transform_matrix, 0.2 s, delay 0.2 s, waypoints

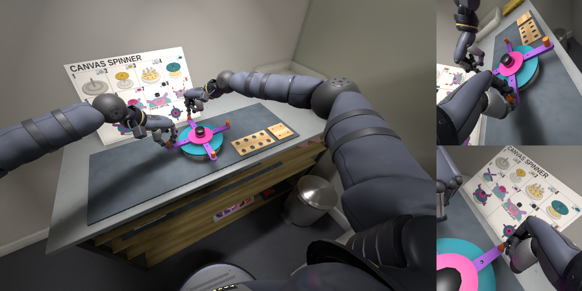R 701 -95 948, 14 25 -96, 73 63 27, 0, tips 21 44 81, 17 49 125, 6 44 75, -10 40 66, -22 39 59. L 562 16 934, 1 -2 -100, -42 91 -2, 5, tips 14 -37 123, 24 -55 125, 5 -58 125, -10 -43 56, -22 -42 50. Base. Camera 117 -24 1361, 65 -22 -73, -32 -95 0
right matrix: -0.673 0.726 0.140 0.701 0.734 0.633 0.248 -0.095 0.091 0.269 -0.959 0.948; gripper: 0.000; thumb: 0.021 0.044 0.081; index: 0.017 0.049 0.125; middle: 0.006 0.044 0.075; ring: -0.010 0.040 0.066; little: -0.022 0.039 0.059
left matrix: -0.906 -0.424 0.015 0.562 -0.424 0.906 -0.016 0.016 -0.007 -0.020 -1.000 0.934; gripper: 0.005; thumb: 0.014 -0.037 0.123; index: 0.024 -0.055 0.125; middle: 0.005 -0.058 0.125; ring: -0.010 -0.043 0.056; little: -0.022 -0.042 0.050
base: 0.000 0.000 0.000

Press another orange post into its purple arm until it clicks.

right matrix: -0.622 0.773 0.125 0.703 0.779 0.593 0.205 -0.097 0.084 0.225 -0.971 0.936; index: 0.017 0.045 0.124
left matrix: -0.907 -0.422 -0.001 0.565 -0.422 0.907 -0.007 0.016 0.004 -0.006 -1.000 0.923; gripper: 0.000; thumb: 0.017 -0.051 0.119; index: 0.022 -0.049 0.123; middle: 0.005 -0.050 0.122; little: -0.021 -0.041 0.051
base: 0.000 0.000 -0.001
